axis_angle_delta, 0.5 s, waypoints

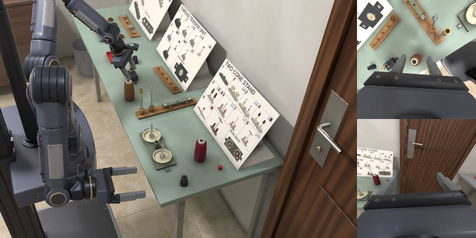R 226 -446 362, 99 -13 -11, -10 -97 24, 110. L 445 312 188, 34 -4 -94, -66 -73 -21, 56. Base. Camera 15 -1174 1302, 31 67 -67, 92 -39 4

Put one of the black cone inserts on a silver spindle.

right position: 0.0 0.0 0.0
left position: 5.9 16.6 -3.3; rotation: -0.19 -0.21 0.96 34.1
base: 0.0 0.0 0.0
